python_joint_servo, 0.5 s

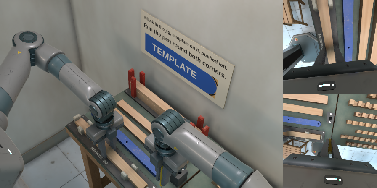R joints 95 26 -88 119 -83 91 -86, 480 -59 936, -2 1 -100, -1 -100 -1, 12. L joints 92 46 -105 130 83 -79 -6, 459 202 825, 0 0 -100, 100 0 0, 33. Torso joints 633. Base. Camera 86 -415 1861, 46 52 -72, 75 -66 -1
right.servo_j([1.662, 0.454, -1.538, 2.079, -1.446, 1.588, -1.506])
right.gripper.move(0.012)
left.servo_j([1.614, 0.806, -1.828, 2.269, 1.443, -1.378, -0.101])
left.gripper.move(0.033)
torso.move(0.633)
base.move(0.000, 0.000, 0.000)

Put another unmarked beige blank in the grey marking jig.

right.gripper.move(0.000)
left.servo_j([1.615, 0.809, -1.827, 2.268, 1.446, -1.379, -0.104])
left.gripper.move(0.044)
